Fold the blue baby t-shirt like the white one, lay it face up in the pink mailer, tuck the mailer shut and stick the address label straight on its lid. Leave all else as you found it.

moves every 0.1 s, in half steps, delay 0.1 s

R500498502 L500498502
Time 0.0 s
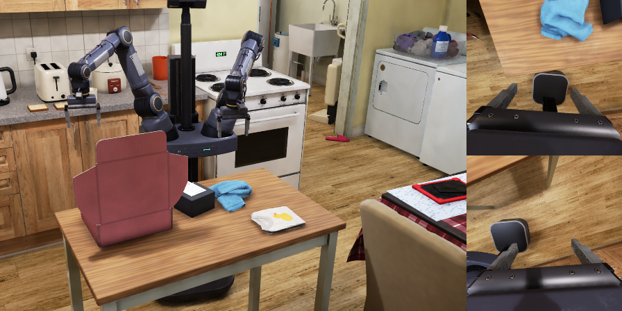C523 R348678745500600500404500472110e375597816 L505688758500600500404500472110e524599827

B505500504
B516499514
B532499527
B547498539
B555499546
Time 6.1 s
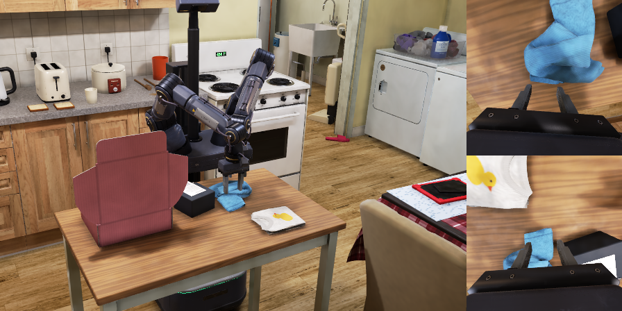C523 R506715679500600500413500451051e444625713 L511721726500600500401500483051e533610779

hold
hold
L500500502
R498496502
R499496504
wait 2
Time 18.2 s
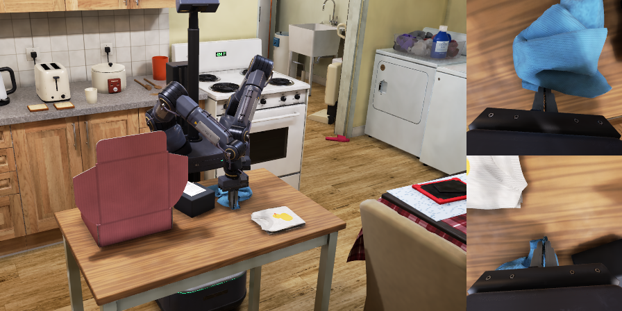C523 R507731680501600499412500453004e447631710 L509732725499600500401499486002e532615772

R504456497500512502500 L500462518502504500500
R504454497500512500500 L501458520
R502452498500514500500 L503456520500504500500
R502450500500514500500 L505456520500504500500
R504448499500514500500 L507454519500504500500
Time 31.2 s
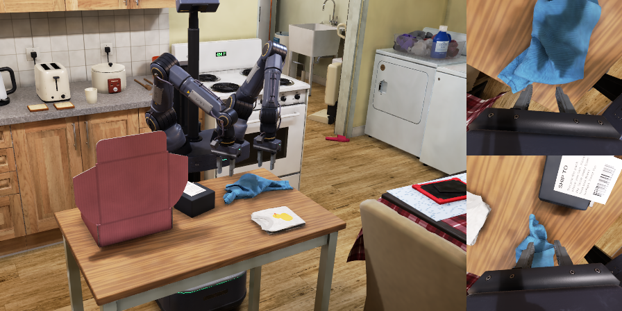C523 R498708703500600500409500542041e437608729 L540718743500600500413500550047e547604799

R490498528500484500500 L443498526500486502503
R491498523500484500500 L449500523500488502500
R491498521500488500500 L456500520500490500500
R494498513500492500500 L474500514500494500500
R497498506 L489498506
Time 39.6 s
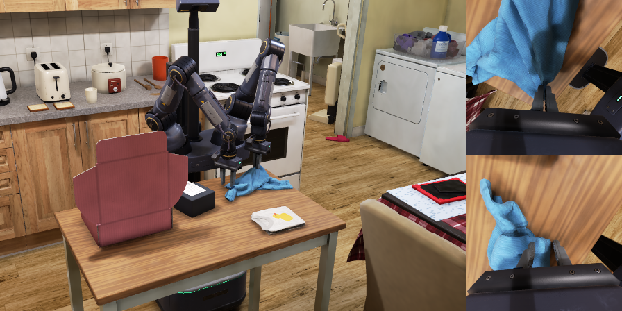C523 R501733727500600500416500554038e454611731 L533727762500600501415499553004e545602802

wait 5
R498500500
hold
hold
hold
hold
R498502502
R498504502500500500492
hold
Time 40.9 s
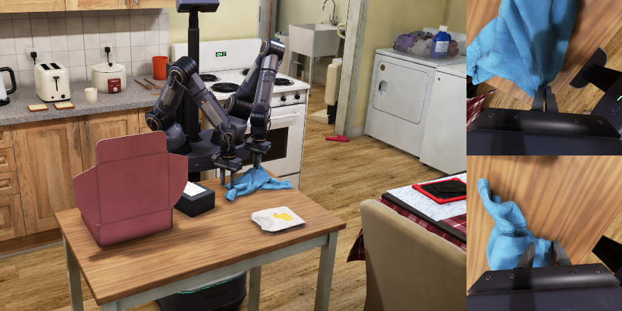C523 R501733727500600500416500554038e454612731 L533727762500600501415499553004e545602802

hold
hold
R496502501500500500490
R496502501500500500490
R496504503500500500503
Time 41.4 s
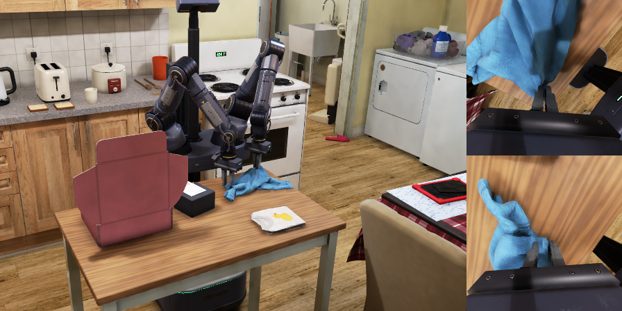C523 R501734727501600500416500554020e454612731 L533727762500600501415499553004e545602802

hold
R496502503500500502493
R496504501
R498504500500500502490
R498504500500500500490
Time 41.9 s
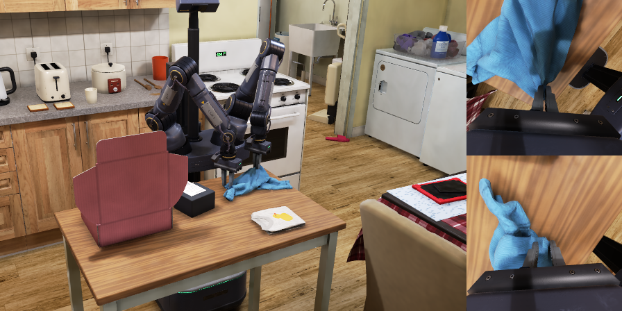C523 R501734727501600500416500554023e454612731 L533727762500600501415499553004e545602802

R498504500500500500490
hold
R494504503500500502496
hold
hold
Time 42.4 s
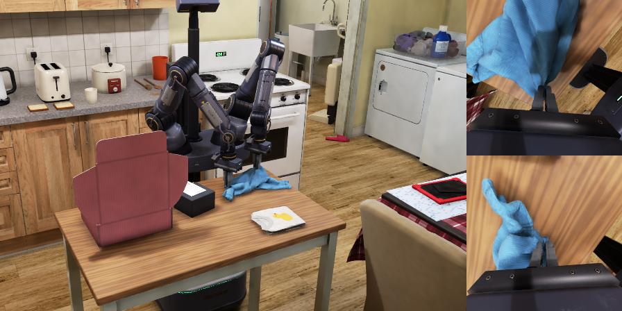C523 R501734727501600500416501554006e454612731 L533727762500600501415499553004e545602802

hold
R496504503500500502495
hold
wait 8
R494492501500502500500 L500488498500502500500
R494480499500504500500 L503478494500504500500
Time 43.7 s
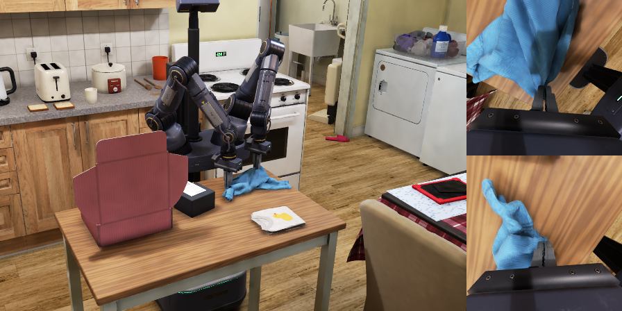C523 R501734727501600500416500554002e455612731 L533727762500600501416499554004e545602802

R496470497500506500500 L505472489500506500500
R497462494498506500500 L505470489500506500500
R497458492498506500500 L504466487500508500500
R497456492500506500500 L504464485500508500500
R497454492500508500500 L506462485500508500500
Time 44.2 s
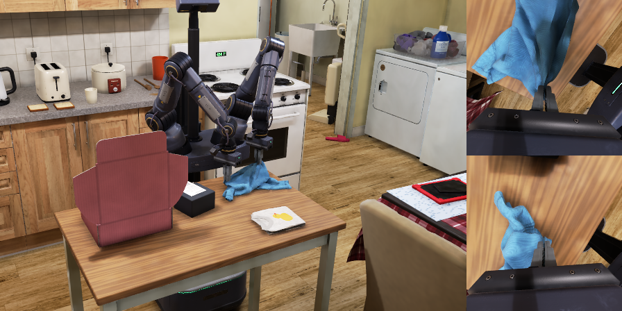C523 R500725726500600499419501558002e449608734 L534719758500600501419499558004e545601807

R499452490500508502500 L508458483500508500500
R500448488500508502500 L508456481498510500500
R500448488500510500500 L507456479500510500500
R500446486500510500500 L509452477500510498500
R500444486500510500500 L511450476500510498500
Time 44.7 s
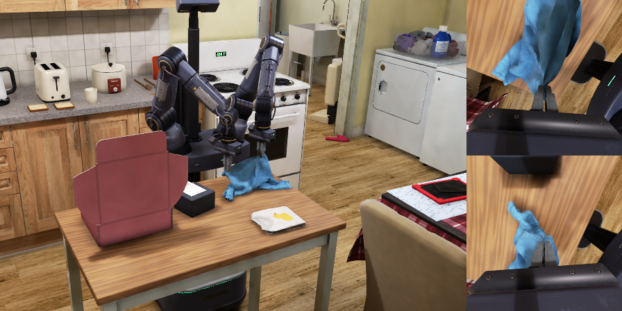C523 R500712723500600500424500564002e442604737 L536708753500600501423499564004e545600812

R504442483500512500500 L513450474500512500500
R506442481500512500500 L514450470500512500500
R509442477500514500500 L516448466500514500500
R509442475500514500500 L515448464500514500500
R510442472498514500500 L517448463500514500500
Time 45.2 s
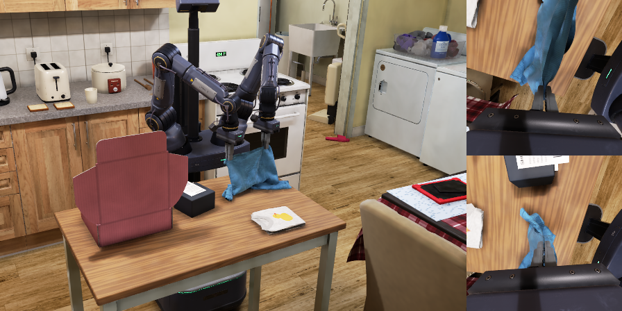C523 R502697717500600500431500572002e437601740 L540695745500600500431500573004e545599814

R510440470498514500500 L517446463500514500500
R510442472500514500500 L516446466500514500500
R509442477500514500500e499502494 L514446470498514500500
R506442483500512500500 L513446476498512498500
R504442487500512500500 L510446483500512498500
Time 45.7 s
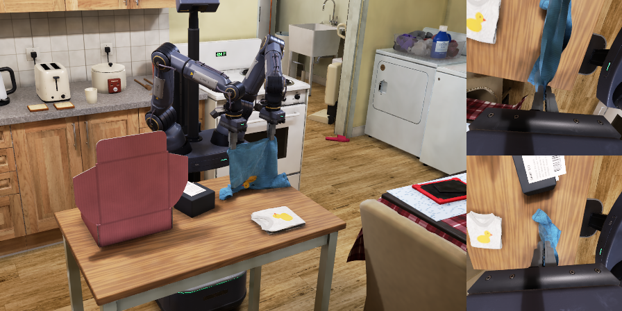C523 R505682710500600500440500580002e436601741 L544681736500600500440500580004e546600811

R503440492500510500500 L506444485500510500500
R503442494 L506444487500506500500
R501444496500504500500 L505444489500504500500
R502446498500504500500 L503446492500506500500
R502446498500506500500 L503446494
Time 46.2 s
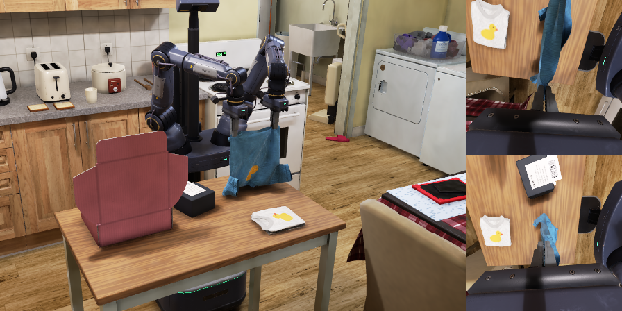C523 R506668708500600500446500584002e436600742 L547667732500600500446500584004e545600810

R500450498 L503450494500504500500
R500452498498504500500 L501452496500504500500
R500454498498504500500 L501454496500504500500
R498458500500504500500 L500458498500504500500
R498462502500504500500 L500460500
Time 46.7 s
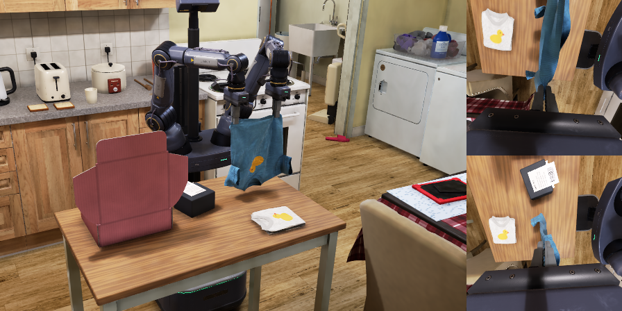C523 R506655707500600499449500586002e436599743 L548655730500600500449500586004e545600809

R498466502 L500464500500504500500
R500470500500502500500 L500468502
R498482500 L498480502
R498492502500502500500 L498492502
R498498502
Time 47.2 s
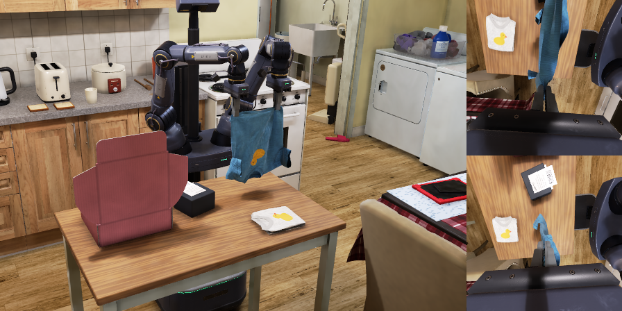C523 R506648707500600500450500587002e438599744 L548647730499600500451500587004e544600808

hold
hold
hold
hold
hold
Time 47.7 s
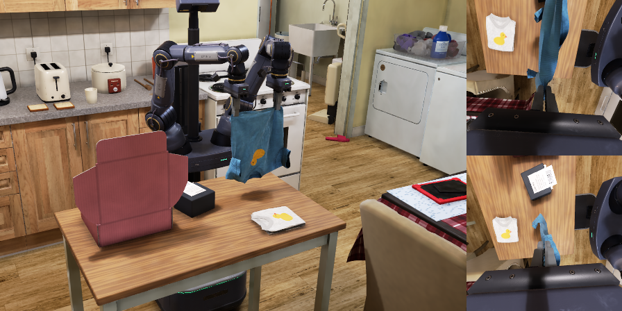C523 R506648707500600500451500587002e438599744 L548648730499600500450500587004e544600808

hold
hold
hold
hold
hold
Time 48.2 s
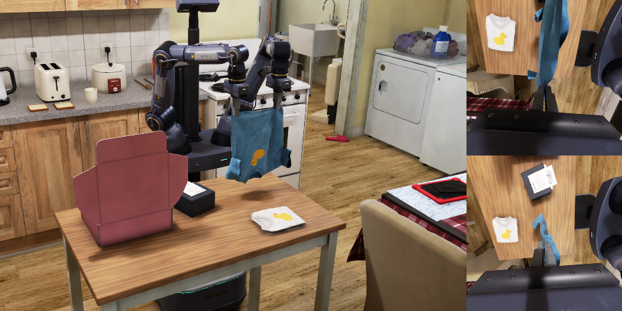C523 R506648707500600500451500587002e438599744 L548648730499600500450500587004e544600808

hold
hold
hold
hold
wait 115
R496498515 L496498515
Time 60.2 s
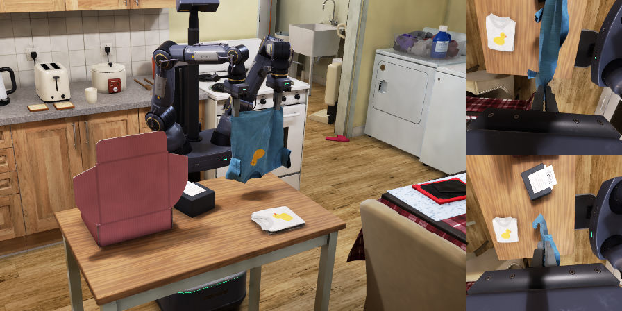C523 R506648707500600500451500587002e438599744 L548648730499600500450500587004e544600808

R494498529 L494498527
R493498537 L493498537
R491498538 L493498539
R491500538 L493498539
R493498539 L491498540
